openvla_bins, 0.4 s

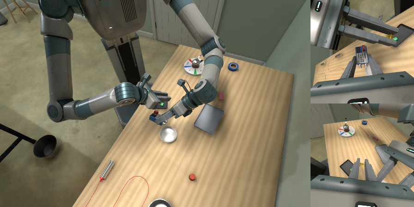R 56 -33 817, 65 2 76, 54 70 -48, 19. L 27 73 783, -62 45 64, 51 -38 77, 44. Camera 819, -9 -53 -84

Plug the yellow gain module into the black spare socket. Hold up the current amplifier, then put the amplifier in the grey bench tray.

132 141 84 139 132 78 0 155 128 106 81 117 158 68
